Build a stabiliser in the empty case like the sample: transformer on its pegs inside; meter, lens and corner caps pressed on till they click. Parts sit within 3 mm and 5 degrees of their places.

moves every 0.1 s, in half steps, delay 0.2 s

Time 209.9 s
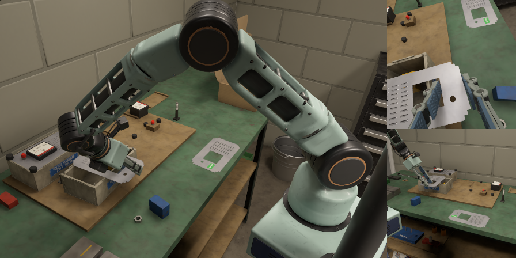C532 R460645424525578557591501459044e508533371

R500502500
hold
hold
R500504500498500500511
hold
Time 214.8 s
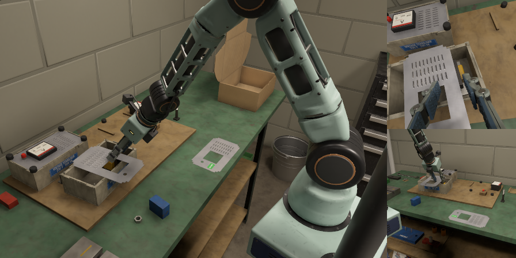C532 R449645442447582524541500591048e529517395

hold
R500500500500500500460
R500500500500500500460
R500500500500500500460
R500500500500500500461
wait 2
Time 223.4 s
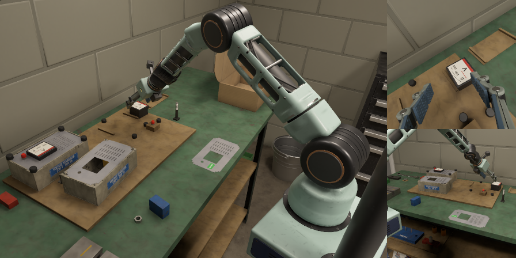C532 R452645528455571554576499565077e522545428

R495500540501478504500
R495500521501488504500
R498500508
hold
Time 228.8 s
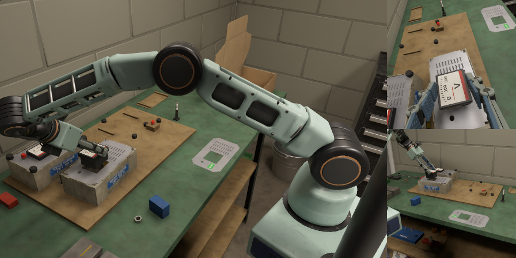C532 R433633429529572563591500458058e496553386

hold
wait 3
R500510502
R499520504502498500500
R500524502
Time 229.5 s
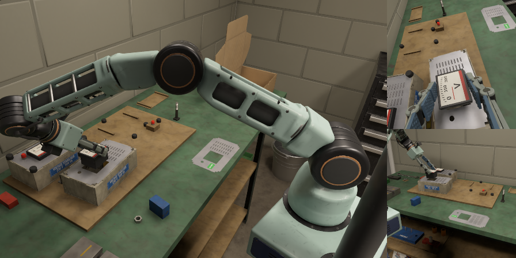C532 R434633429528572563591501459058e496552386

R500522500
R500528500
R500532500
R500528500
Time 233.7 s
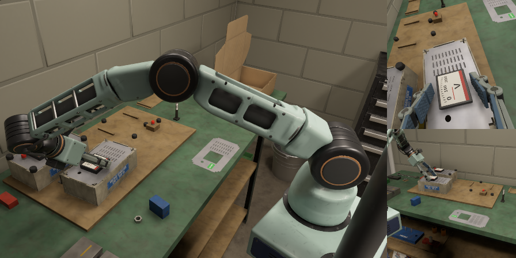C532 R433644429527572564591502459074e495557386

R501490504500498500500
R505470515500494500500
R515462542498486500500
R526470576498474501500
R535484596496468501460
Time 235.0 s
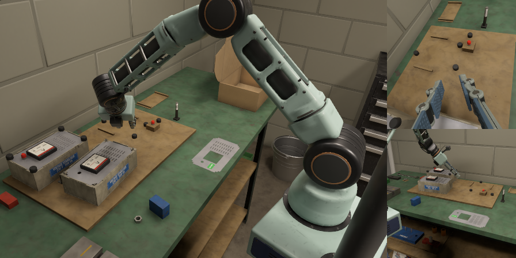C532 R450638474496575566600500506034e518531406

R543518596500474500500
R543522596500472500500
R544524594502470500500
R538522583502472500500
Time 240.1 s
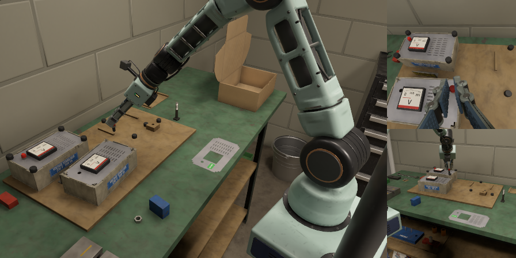C532 R442626458437577506508499600012e539517410

R480500446500462500500
R483502451500464502500
R484506453498464501500
R484508455498462501500
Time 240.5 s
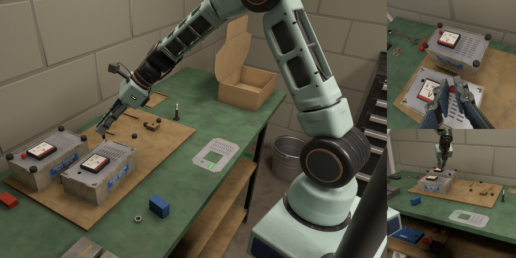C532 R437626446437577487479499598012e537519412

R484510455500462502500
R485512458500464502500
R487514460500464502500
R486518462500462502500
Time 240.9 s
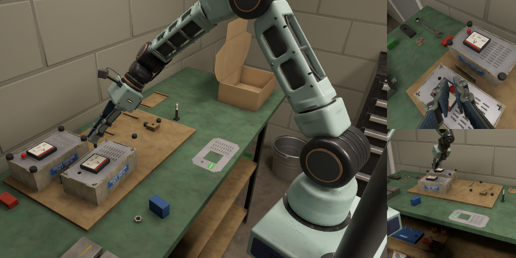C532 R434627436443576470453499588012e533524416

R488520462498462501500
R488522462498462500500
R487522466500466500500
R489520469500472502500
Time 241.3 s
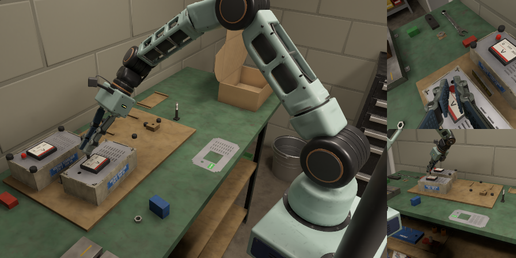C532 R431631427453575454429499571012e527532420

R494514480500482502500
R497506493
hold
R500500500500500500500
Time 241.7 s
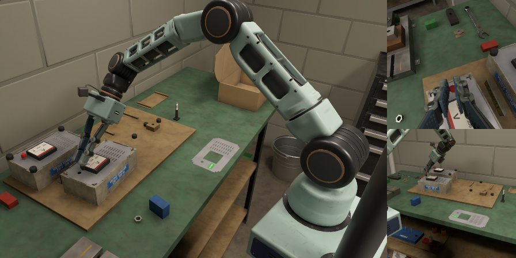C532 R429635421464575445416499554012e520539422

hold
hold
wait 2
R487504503
R476510507
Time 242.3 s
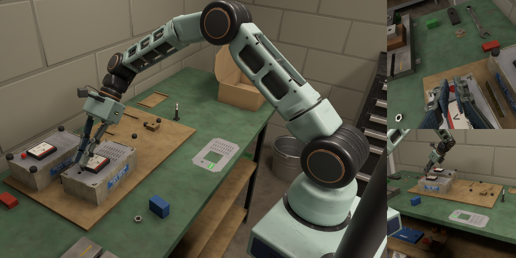C532 R429636421464575445416499554012e520540422

R480518506
R491522502
R500518500
R500514500
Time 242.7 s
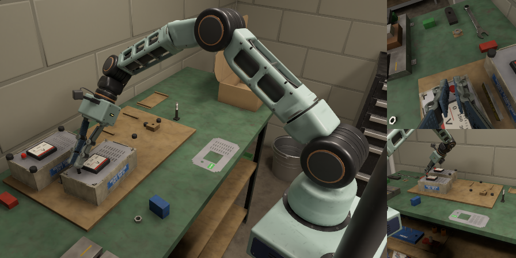C532 R425639422465575445415500553012e517544422

hold
R500502500
hold
hold
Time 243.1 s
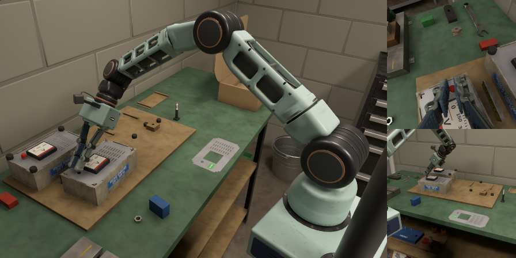C532 R425641422464575445416499554012e517545423

hold
R500506500
R500512500
R500514500
R500512500
R500508500
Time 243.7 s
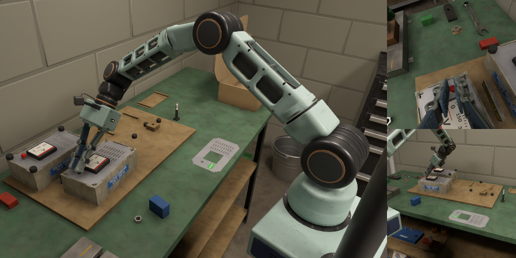C532 R425643422464575445416499554012e517546423

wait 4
R500516498502500499500
R500524498503500497500
R500526498
R500524500
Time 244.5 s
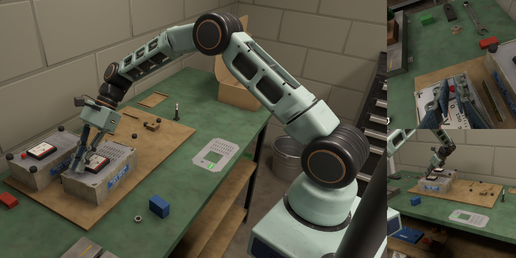C532 R425643422464575445416499554012e516546423

R500512500500500498500
R500498500498500500500
R500496500
hold
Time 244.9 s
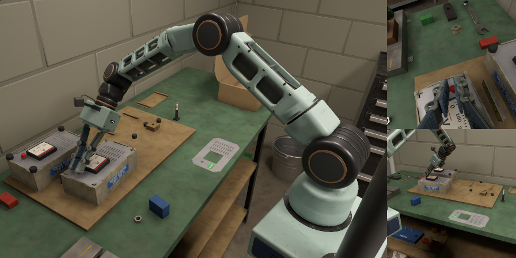C532 R425643422464575445416499554012e516546423

hold
hold
hold
R500500498500500500513
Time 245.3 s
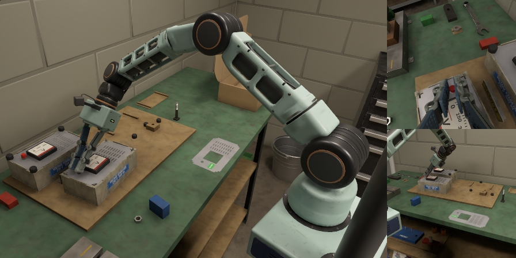C532 R425643422464575444416499554012e516546423

hold
hold
hold
hold
hold
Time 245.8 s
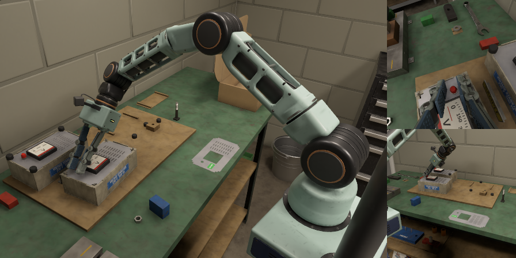C532 R425643421464575445416499554025e516546423

R500494502
R500482502
R500476502502500499500
R500484502505500497500
R500494502
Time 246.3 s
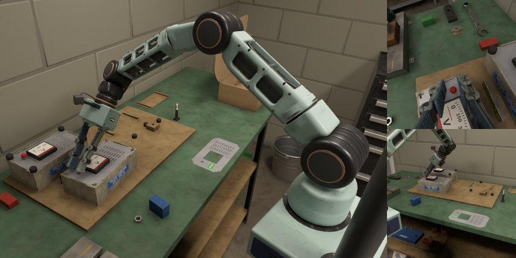C532 R425641422464575444416500554025e517545423

R500498500502500499500
hold
hold
hold
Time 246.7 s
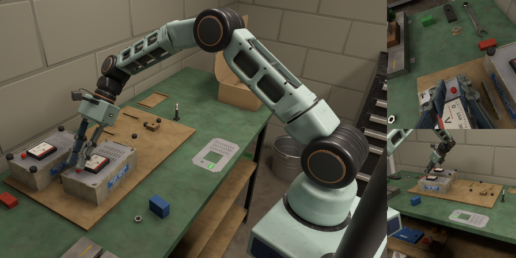C532 R425639422465577446416500554025e517543421

hold
R498504500500500500475
R498506500498500501500
R500510500
R500512500500500500500
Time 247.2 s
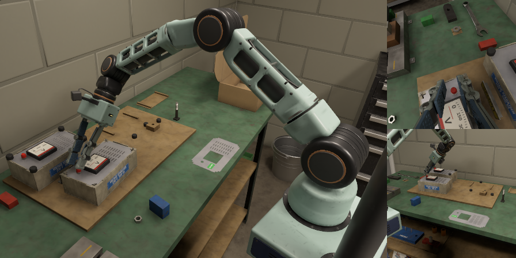C532 R425639422465577447416499554023e517544421

R500512500
R500512500
hold
hold
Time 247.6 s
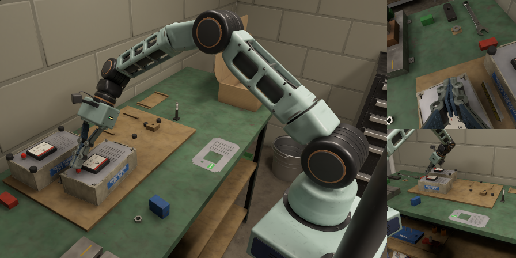C532 R425641422465577446416499554000e516545422

hold
hold
hold
R500520500502500499500
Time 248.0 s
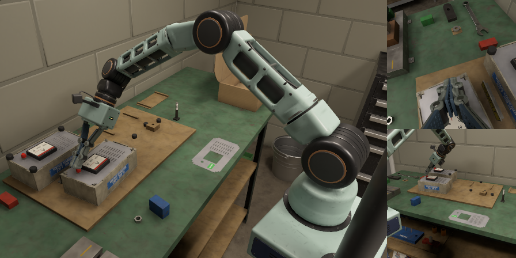C532 R425641422465576446416499554000e516545422

R500530500505500497500
R500538500505500495500
R500544500505500495500
R500546498
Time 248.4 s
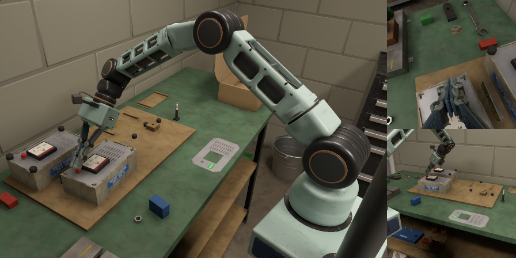C532 R425641421465577447416499554000e516545422

R500542498
R500528500499500496500
R500512500496500499500
R500510500
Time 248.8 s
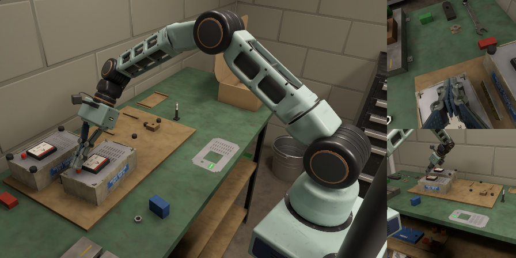C532 R425641422465577447416498554000e516545421

hold
R500510498
hold
hold
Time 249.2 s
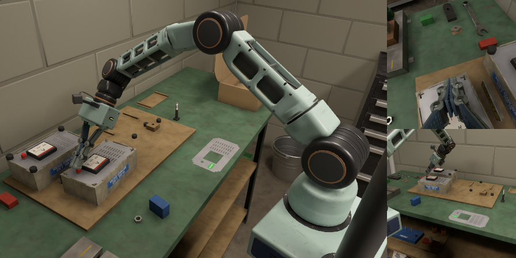C532 R425641422465576446416499554000e516545422

R503492513500506498518
R508476528500512498500
R515470551500524500500
R522480565500534500500
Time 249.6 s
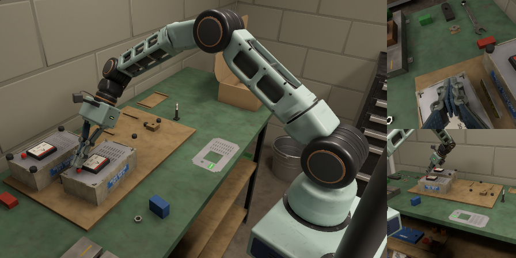C532 R425640424464577447417500556000e517544422

R522490573500536500500
R523492577500536498514
R527494580500538498500
R528498582500538500500
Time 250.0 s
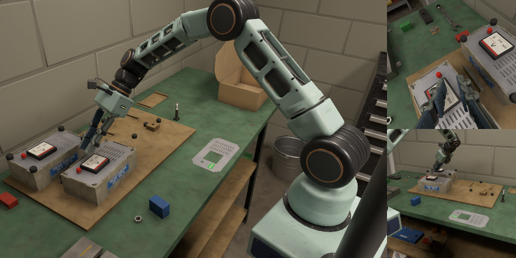C532 R430636438452577458434500575025e524537423

R531500589500538500500
R532502592500536498500
R534504592502536499500
R536506594502538499500
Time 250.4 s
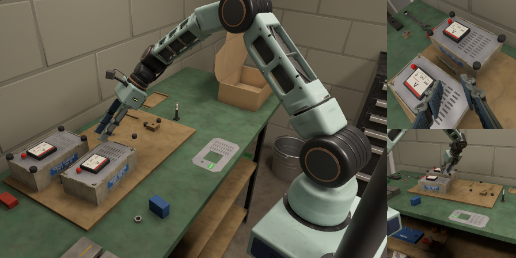C532 R436635457442577473458500591038e530533425

R538510593500538498500
R538514591500538500500
R537518587500536500500
R538520585500536498500
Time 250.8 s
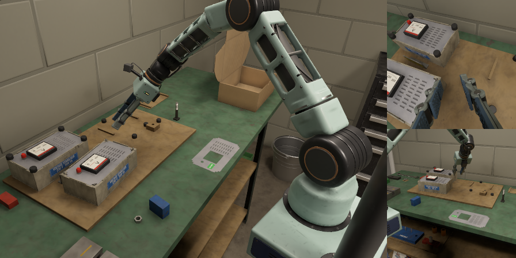C532 R444637477438578490485500599038e534533428

R536522582502538499500
R537524580502538499500
R537526572500536498500
R533528569500538498500
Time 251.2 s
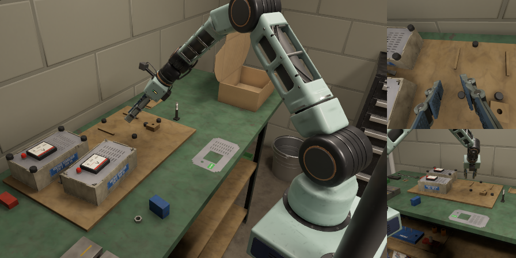C532 R453641496438578508513500599038e537534431

R530528565500538498500
R529528560500538500500
R524526549502532500500
R516518537502524499500
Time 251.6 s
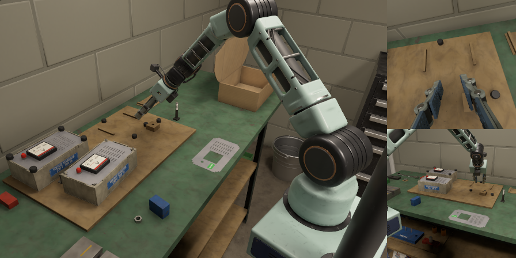C532 R460647510443579524540500592038e536537434

R510510519500514498500
R503502505
R500500500
hold
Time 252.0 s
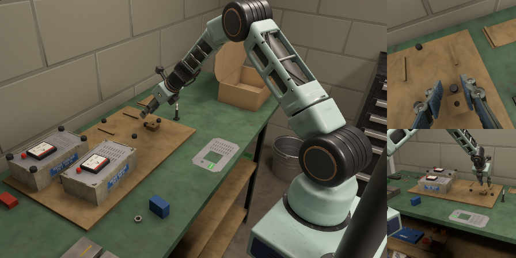C532 R463651517448579533553500585038e534540434

hold
hold
R500500500500500500462
hold
hold
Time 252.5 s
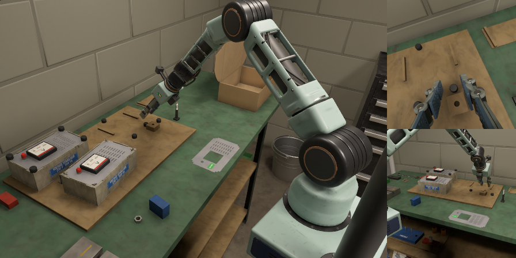C532 R463650517448579533553500585038e533540434

hold
hold
hold
R500502500
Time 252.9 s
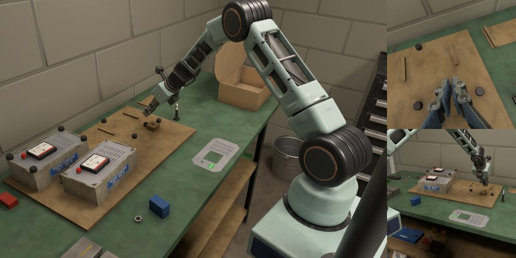C532 R463650517448579533553500585000e533540434

R493518503
R486536507
R487540505
R496532501
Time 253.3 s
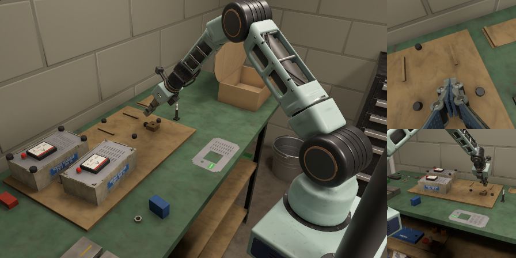C532 R463652517448579533553500585000e533541435

R500522500
R501518502
R500512510
R500510518500500500500
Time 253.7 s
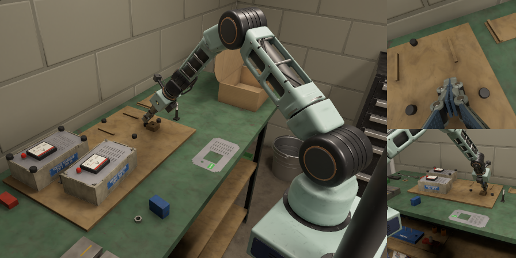C532 R461659518448579533553500585000e532546438

R500510525
R500510529
R498510526
R501512523
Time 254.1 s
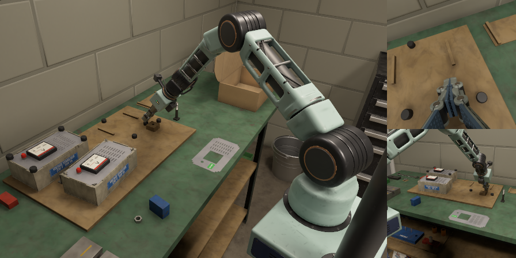C532 R461659521447578533553500585000e532549440

R501512515
hold
hold
R501494504500502500518
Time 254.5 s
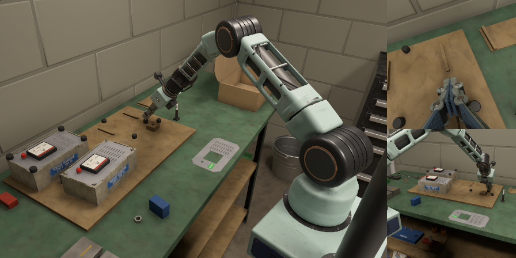C532 R461659525447578533553500585000e530552441

R501476504502506500532
R500468502503516503500
R500472498503522505500
R499480498503522505500
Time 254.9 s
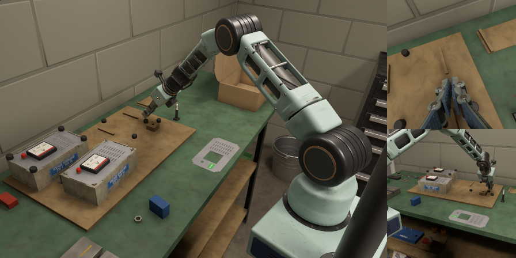C532 R461656526448578536556500583010e530550440

R500486498503516503500
R500492498502508500500
hold
R500500500
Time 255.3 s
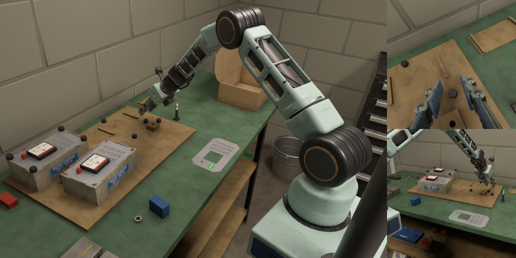C532 R461652526451575544567500574038e530545436

hold
hold
R497516495
R496530491500502502500
R497536493
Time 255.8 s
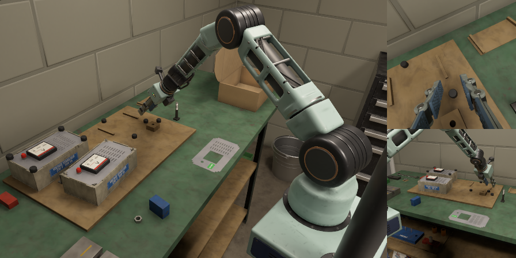C532 R461652526452575545567499574038e530545435

R500532498500500500500
R500526500
R500520500
R500512500
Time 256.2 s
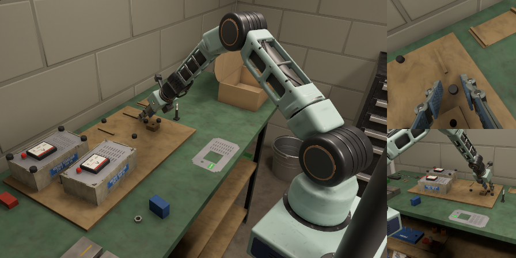C532 R460660524452575545568500574038e533548440

hold
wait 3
R500500500500500500462
hold
hold
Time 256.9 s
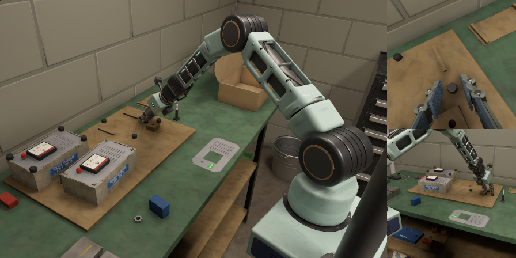C532 R460662524451575545568500574038e534550442

hold
hold
hold
hold
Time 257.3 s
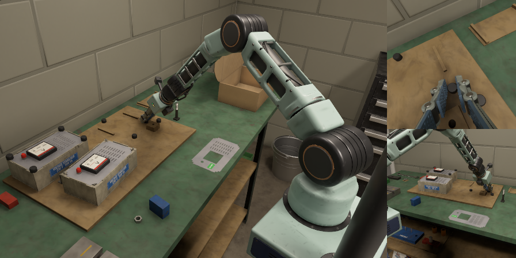C532 R460662524451575545568500574019e534550442

hold
R499486498
R498464491
R497450470500504500500
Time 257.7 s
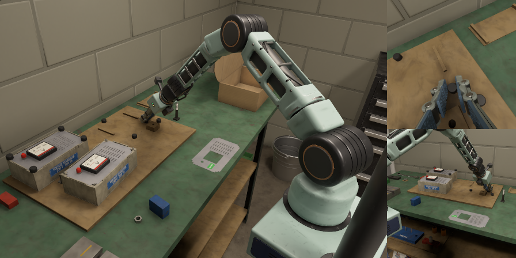C532 R460662524451575545568500574018e534550442

R494450439499508498500
R490454418497508497500
R491462407497506497500
R494472404499506498500
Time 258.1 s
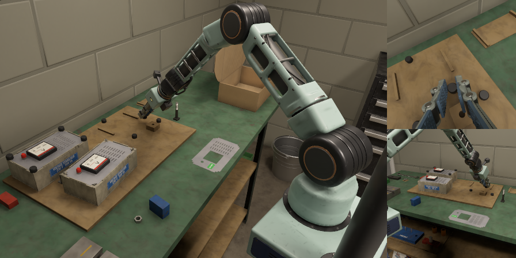C532 R459652518453575546570500572018e532541434

R494476402499504498500e513452454
R498480401499502498500e512458456
R499482397e522460466
R504484402500498500500
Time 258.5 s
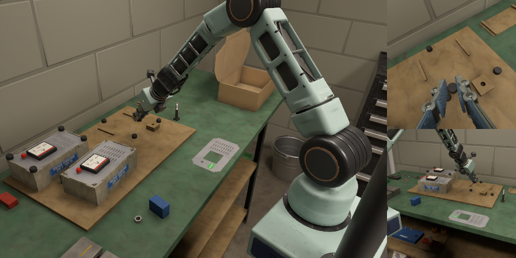C532 R457645498456576547573500569018e534529423

R504484402500496500500
R507486401500494502500
R509490399501490502500
R511494410501490502500
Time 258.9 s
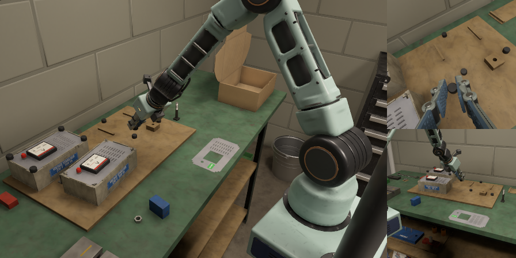C532 R457640476455576547572500569018e540521417

R507500428
R502504455500498500500
R500504484
hold
